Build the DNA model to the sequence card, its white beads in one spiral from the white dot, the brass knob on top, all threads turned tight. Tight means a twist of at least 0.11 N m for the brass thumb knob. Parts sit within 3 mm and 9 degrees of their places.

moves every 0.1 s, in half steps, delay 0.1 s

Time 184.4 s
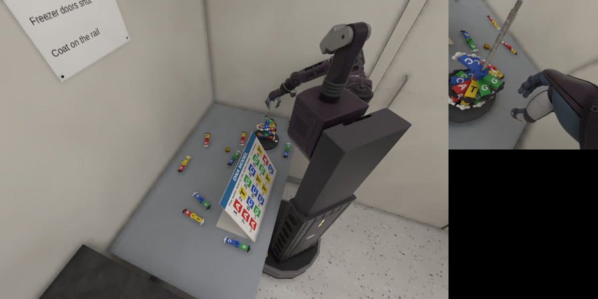C549 R568700504500600500401500516030t513518604i520560605m505561605r492533556l482533550e643621484

R597560525501526498500
R594562522501526498500
R592564521500524500500e547540468
R588572520500522500500e538544470
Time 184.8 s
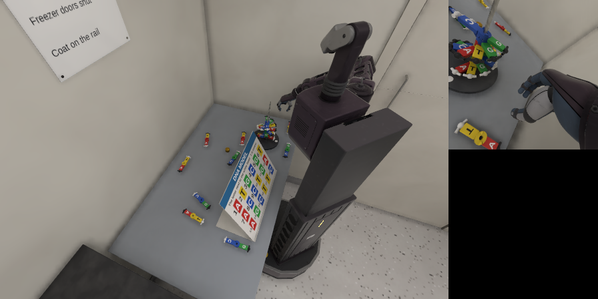C549 R587712510500600500406500533030t513518604i520560605m505561605r492533556l482533550e655628478

R582578518500520500500
R561578514502516499500
R531574507502510499500
R508554502
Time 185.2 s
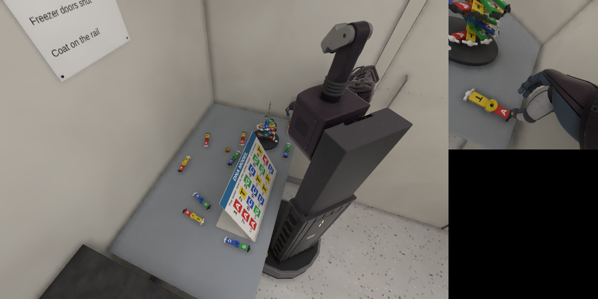C549 R602727513500600500411500545030t513518604i520560605m505561605r492533556l482533550e661637473

R500528500
R499506498
R499498498500500500500
hold
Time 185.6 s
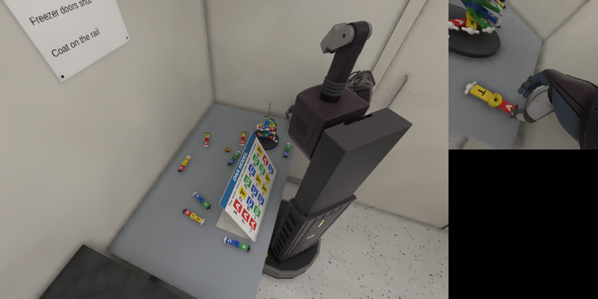C549 R603733514500600500411500546030t513518604i520560605m505561605r492533556l482533550e659643472

hold
R497520497t500499500i500502500m500501500
R497544497500498500500
R497552497i500501500
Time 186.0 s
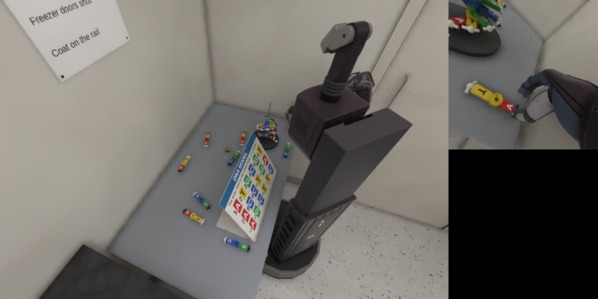C549 R603735514500600500411500545031t513518604i520561605m505561605r492533556l482533550e659644472

R497546497m500501500
R499534498
R499524498
R501512498
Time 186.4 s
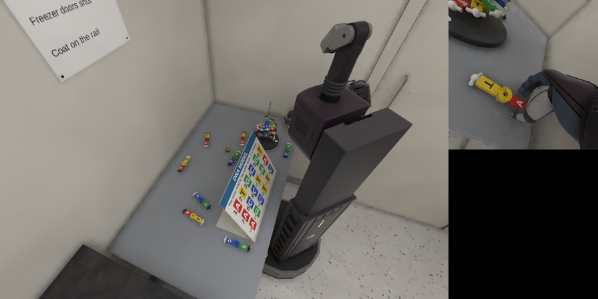C549 R602744513500600500411500545033t513517604i520562605m505562605r492533556l482533550e656654470

R499504498
hold
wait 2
Rt500505500i500496500m500495500
hold
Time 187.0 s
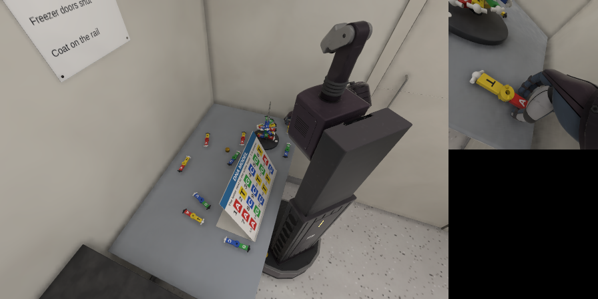C549 R602745513500600500411500545033t513517604i520562605m505562605r492533556l482533550e655655469

Ri500496500m500495500
Rt500504500i500496500m500495500
Rt500504500i500496500m500495500
Rt500504500i500496500m500495500
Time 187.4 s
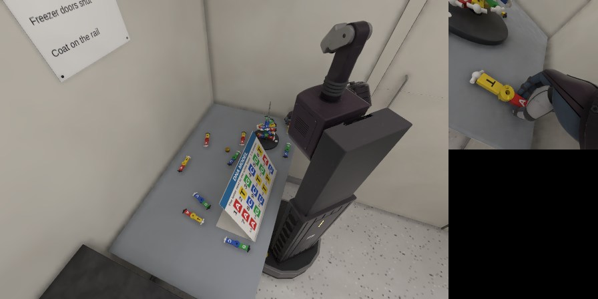C549 R602745513500600500411500545022t513522604i520557605m505557605r492533556l482533550e655655469

Rt500504500i500496500m500495500
Rt500499500i500496500m500500499
Ri500496500m500500499
Rt500503499i501500500m500498499
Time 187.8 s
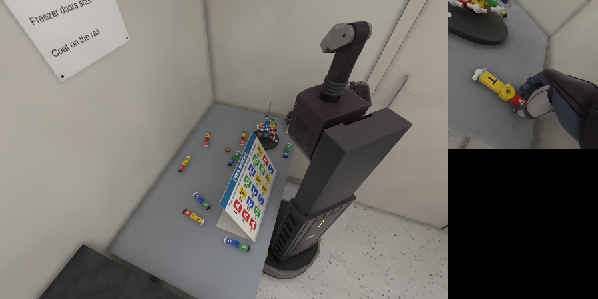C549 R602745513500600500411500545017t513524605i520553605m505553606r492533556l482533550e655655469

Rt501512497i500498499m500494499r500501499l500500499
Rt501519494i499495498m499491497r500500497l500500498
Rt502522493i498491497m499489496
R498498499t501520493l501500498
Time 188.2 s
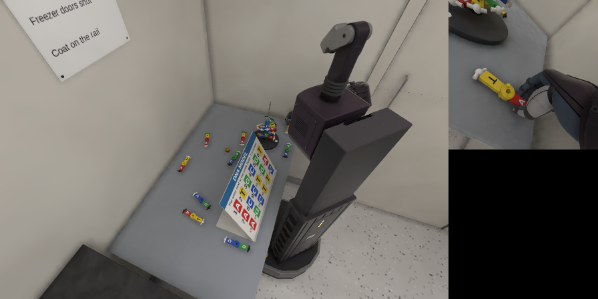C549 R602745513500600500411500545015t513525604i520553605m506553606r492534555l482533549e655655469

R498492499r500500498l501501498
R498472499m500489495r500500498
R497448497r500500498l500500498e516448517
R488420492500494500500e518426522
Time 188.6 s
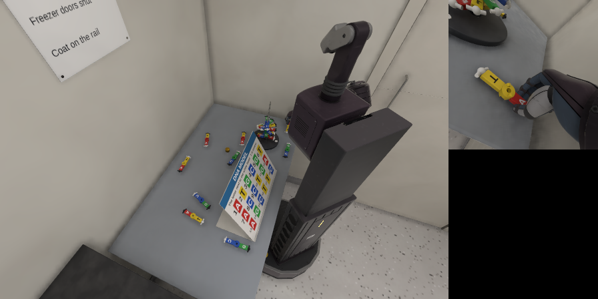C549 R602743514500600500411500545014t513526604i519552605m505552606r492533552l483533547e656654470

R477400487500484500500r500500498l500500498
R464390479500476500500
R454392474500470500500
R448396472500464500500r500501498l500501499
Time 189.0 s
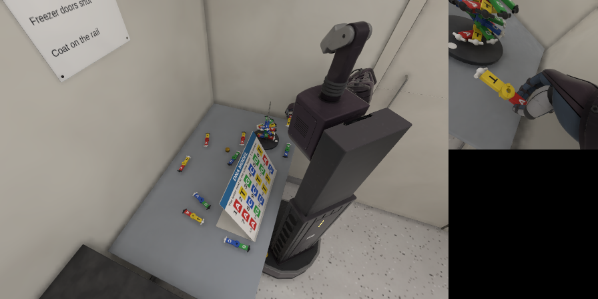C549 R599725512500600501407500536014t513526604i519552605m506552605r492533550l482533545e660639473

R444396471498460499500e500458508
R443396468498460499500
R441396468498460499500
R441398468500460500500t501519493r499501499l500501499
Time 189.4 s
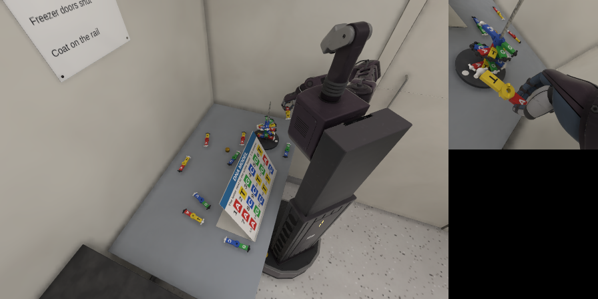C549 R589705506500600501401500513014t513526604i519552605m506552605r492534548l482534544e661630474

R440398470500458500500
R441400468500460500500
R441400468498460499500
R441400468498460499500
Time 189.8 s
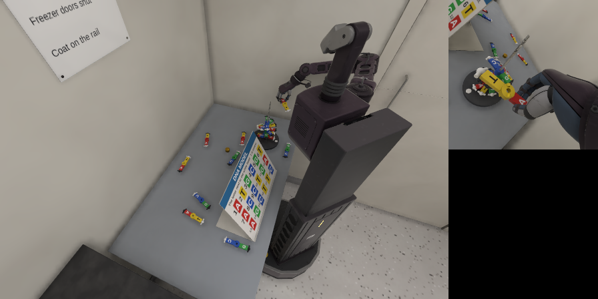C549 R577685501500600501401500485014t513526604i519552605m506552605r491535547l482535543e657624477

R439402467498460499500e449456525
R435408466500464500500e441454524
R430418463500468500500e435458522
R423452458500476500500
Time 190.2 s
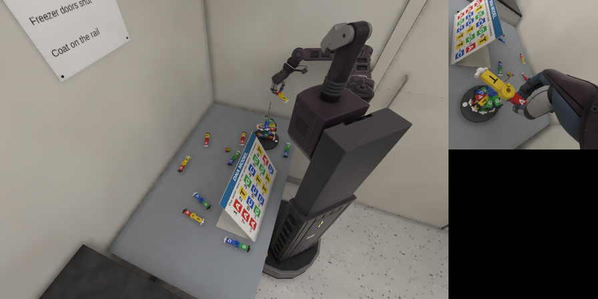C549 R565666494500600501409500459014t513526604i519552605m506552605r491535547l482535543e646616482

R422490460500486500500
R448530472
R477548487
R497538495499500502500
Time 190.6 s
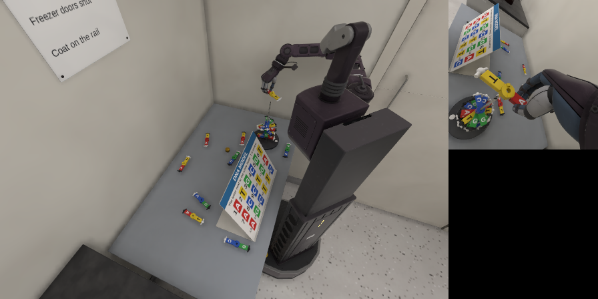C549 R551662488501600501414501449014t513526604i519552605m506552605r491535547l482535543e634614486

hold
hold
hold
hold
